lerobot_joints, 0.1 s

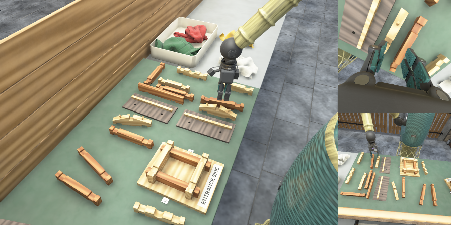R joints 154 35 0 126 -56 -39 6, 566 -372 114, -1 1 -100, 45 -89 -1, 46. Torso joints 613. Base. Camera 231 499 880, 42 -57 -70, -81 -59 -1
{"j1.pos": 154.1, "j2.pos": 35.1, "j3.pos": 0.5, "j4.pos": 125.9, "j5.pos": -55.6, "j6.pos": -38.9, "j7.pos": 5.5, "grip.pos": 41, "t1.pos": 613.1, "forward.pos": 0.0, "left.pos": 0.0, "turn_left.pos": 0.0}

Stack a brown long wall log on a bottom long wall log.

{"j1.pos": 152.2, "j2.pos": 34.8, "j3.pos": -2.5, "j4.pos": 123.9, "j5.pos": -55.3, "j6.pos": -36.1, "j7.pos": 9.2, "grip.pos": 41, "t1.pos": 613.1, "forward.pos": 0.2, "left.pos": 0.0, "turn_left.pos": 0.0}
